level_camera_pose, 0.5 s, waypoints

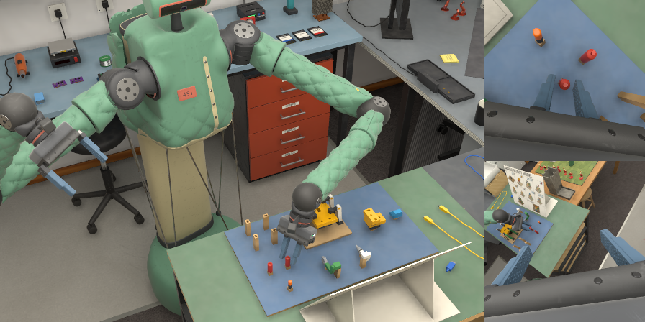R -400 846 971, 68 67 -29, -44 6 -90, 110. L 87 1339 1113, -28 89 -36, -78 0 62, 30. Base. Camera 1395, -3 65 76, 100 4 0
R400711493568567471456506410110 L522835528472589464422500562030 B500500500

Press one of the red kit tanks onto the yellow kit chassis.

R400711493568567470456505410110 L521835528472589464422500562000 B500499500
